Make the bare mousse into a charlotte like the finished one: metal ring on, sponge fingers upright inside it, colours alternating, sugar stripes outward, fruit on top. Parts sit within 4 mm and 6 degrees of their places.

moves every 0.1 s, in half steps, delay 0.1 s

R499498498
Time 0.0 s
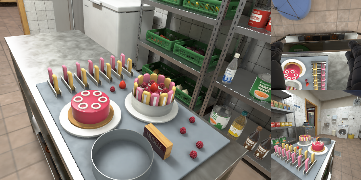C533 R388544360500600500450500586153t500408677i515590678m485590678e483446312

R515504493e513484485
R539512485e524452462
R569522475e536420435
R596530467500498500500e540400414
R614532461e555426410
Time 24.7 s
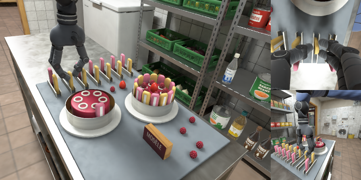C533 R450588399496600497420495440009t500483676i515514678m485515678e513455325

Rt500504500i500494500m500495500
Rt500501500i500499500m500499500
Rt500503498i500498498m500498498
Rt500506497i500496497m500496497
Rt500508496i500494497m500494497
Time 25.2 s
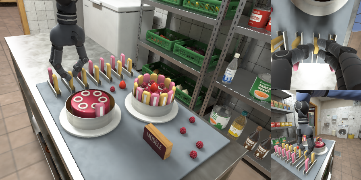C533 R450588399496600497420495440004t500485676i515511678m485513677e513455325

Rt500507497
hold
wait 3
R497496500e499494498
hold
hold
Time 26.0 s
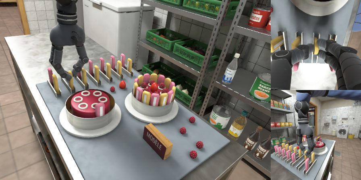C533 R450588399496600497420496440004t500486676i515511678m485513677e513453325

hold
R497468500
R501438494500496500500
R515422466502476499500
R533420437502454499500
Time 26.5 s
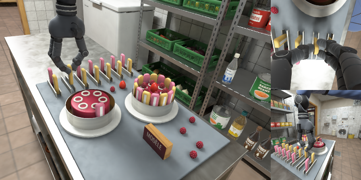C533 R452577396497600498425496434004t500486676i515511678m485513677e514446319

R546432412499440498500e529428415
R555452398499430498500e533436405
R560466391500426500500e538448395
R562472390500426500500e539458390
R560474391499428498500e537464387
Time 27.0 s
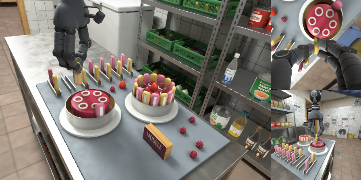C533 R467564369499600499481498402004t500486676i515511678m485513677e524428291

R557478394499432498500e534474386
R544486416497454500500e527486409
R529496443497476500500e518498441
R513500475e511504474
R502500493t500505499i500496499m500496499e505502494
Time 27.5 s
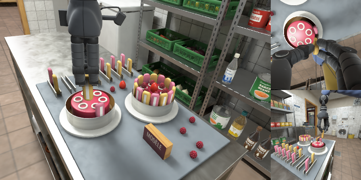C533 R478561349500600499518499402004t500486676i515511678m485513677e530424270

Rt500504499
Ri500497499
R497498500500498500500m500496499
R499510498500492500500
R502524499498486501500
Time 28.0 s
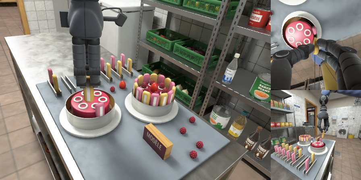C533 R479563348500600498521498402004t500486676i515511678m485513678e530425270

R500536500498484501500
R498546501500484500500
R497554500e510534523
R497556500
R496550498t500505498i500496498m500495498
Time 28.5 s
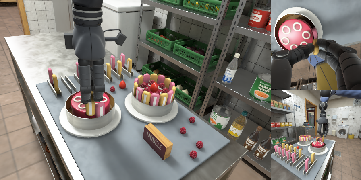C533 R479576349500600497531497405004t500486676i515511678m485513678e532433277

R499540498m500496498
R499526498i500497499
R497514500t500504498
R496506501
hold
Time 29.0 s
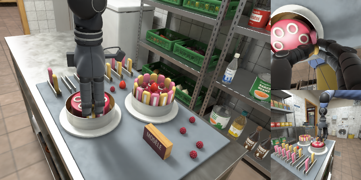C533 R479584348500600497530497405004t500486676i515511678m485513678e534439279

hold
hold
R497500500
hold
hold
Rm500497499
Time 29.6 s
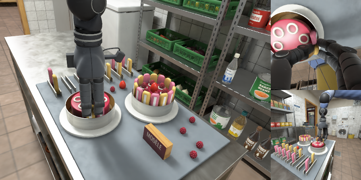C533 R479584348500600497530497405004t500485676i515511678m485513678e534439279

Rt500501500i500499500m500499500
Rt500499500i500501500m500501500
Rt500498500i500502500m500502500
Rt500497500i500504500m500503500
Rt500497500i500504500m500503500
Ri500505500m500503500
Ri500504500
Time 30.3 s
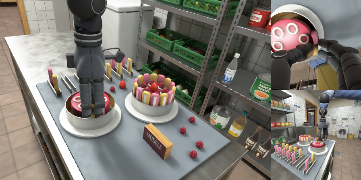C533 R479584348500600497530497405012t500482676i515516678m485517678e534439279

R497494500t500499500m500502500
R497468500
R495442506499502498500e488462484
R482440539499518498500e477464515
R467452575499536498500t500497500i500502500m500502500e472480552
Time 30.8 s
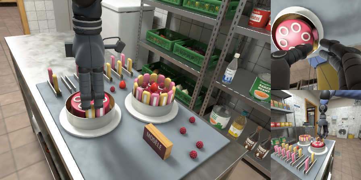C533 R478575352500600498525498403015t500481676i515518678m485518678e531433279

R457478606497552500500e469506584
R452504619498564501500e466528601
R449514622500568500500e466540604
R451512620500568500500e462544599
R450512619500568500500e460548596
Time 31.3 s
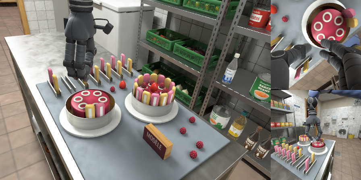C533 R466574384498600496466495406020t500478676i515520678m485520678e520439307

R448512620502568499500e456552594
R449512622502566499500e452552589
R453512614502560499500e450550583
R462508589502540499500e459536561
R473504561502520499500
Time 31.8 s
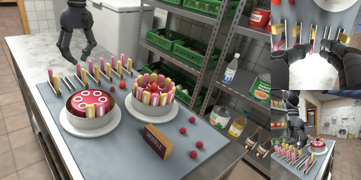C533 R453578415496600496421494439020t500478676i515520678m485520678e506450330

R487502530
hold
hold
hold
R500520497502498499500
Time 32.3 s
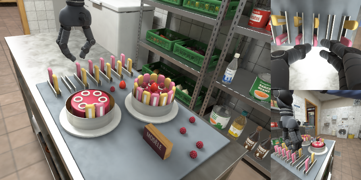C533 R452578419496600497419495441020t500478676i515520678m485520678e504452333

R500542497
R500544497500498500500
R500532500
R497514500
hold
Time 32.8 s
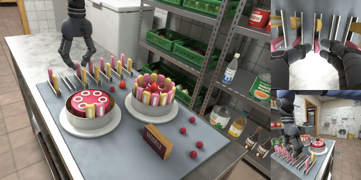C533 R453588418496600497420495440020t500478676i515520678m485520678e505458334

R497498500
Rt500503500i500496500m500496500
Rt500504500i500495500
Ri500495500m500496500
Rt500504500i500495500m500496500
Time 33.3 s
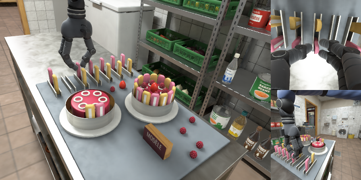C533 R453588418496600497420496440013t500481676i515516678m485517678e505458334

Rt500504501i500495500m500496501
Rt500504501i500495500m500496500
Rt500504500i500494500m500495500
Rt500501499i500499499m500498499
Rt500504498i500497498m500496498
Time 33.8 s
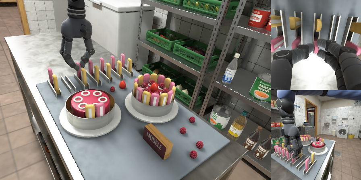C533 R453588418496600497420496440005t500484677i515511679m485513679e505458334

Rt500507497i500496498m500495498
Rt500509497i500494498m500494498
hold
hold
R497472500
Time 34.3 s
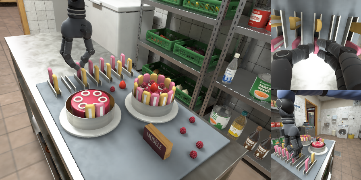C533 R453588418496600497420496440004t500486677i515511678m485513678e505458334

R499444498500498500500
R500416487500492500500e500444477
R504402472500486500500e503428465
R512416440500478500500
R522446410500472500500
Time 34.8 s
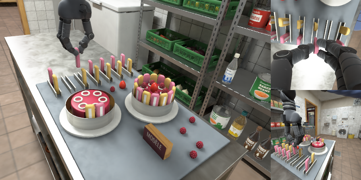C533 R454567411497600498427496431004t500486677i515511678m485513678e508442325

R530472394500470500500
R531486389497470500500e548472421
R530492387497470500500e544474419
R527492387497468500500e546482415
R527492384497468500500e545484410
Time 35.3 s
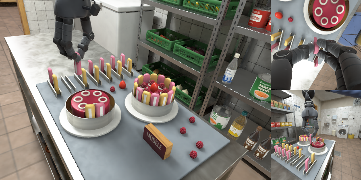C533 R463563380498600498450497413004t500486677i515511678m485513678e521434301

R528492385498470501500e541484406
R528492388498472501500e539486405
R527492397497474500500
R519498420497484500500
R511502449497494500500
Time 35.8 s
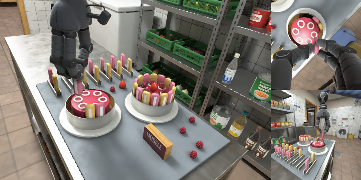C533 R470561352499600498473497404004t500486677i515511678m485513678e531430276

R505500476
hold
hold
R496512498500494497500
R496526498500488497500
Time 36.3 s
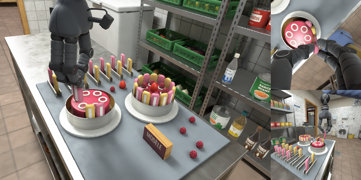C533 R471563348500600497475497403004t500486677i515511678m485513678e532431274

R497538500502488499500e505522514
R498546501502490499500
R497552500502494499500
R496556501
R496550498
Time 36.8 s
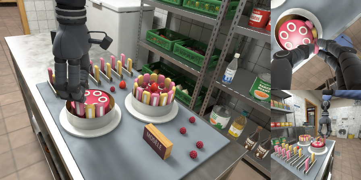C533 R471577349500600498482498402004t500486677i515511678m485513678e534439280

R496538498
R496526498
R497514500e501510504
R497506500
hold
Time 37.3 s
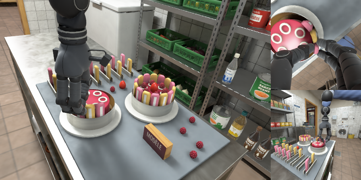C533 R471583348501600498482498402003t500486677i515511678m485513678e535444283

hold
hold
Rt500504499i500497499m500497499
Rt500499500i500499500m500499500
Rt500498500i500502500m500502500
Rt500497500i500503500m500503500
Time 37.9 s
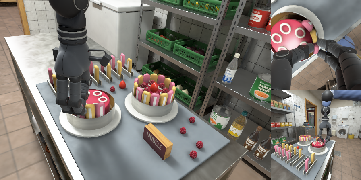C533 R471583348501600498482498402006t500484677i515511678m485513679e535444283

Rt500497500i500504500m500504500
Rt500496500i500506500m500505500
Rm500503500
Rt500499500
hold
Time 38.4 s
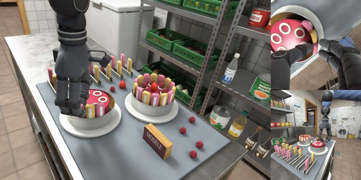C533 R471584348501600498482498402016t500480677i515518678m485518678e535444283

hold
R497484500
R497458500
R487444515500506500500
R466444541500520500500
R448466567497536500500t500498500i500502500m500502500e465486567
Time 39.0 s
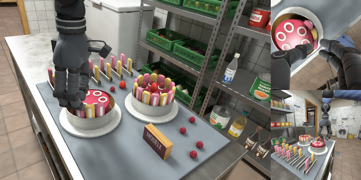C533 R469575351500600498478499402016t500480677i515518678m485518678e532438284

R434494588497546500500e460506593
R428512597498550501500e461526600
R427516596500552503500e460536596
R429516592501552502500e459538589
R429516589501550502500e459540584
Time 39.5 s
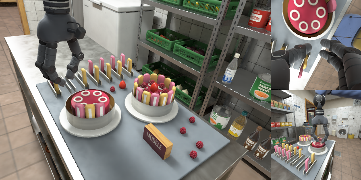C533 R451575376498600496437496422020t500478677i515520678m485520678e519443311

R438512580501540502500e463538571
R454508558501522502500e472526549
R473504533503510500500
R488500511
hold
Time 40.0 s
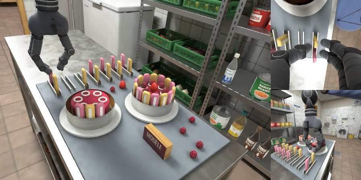C533 R439578392497600497419496441020t500478677i515520678m485520679e511448324

R499498498
hold
R497512500
R497534500
R497542500
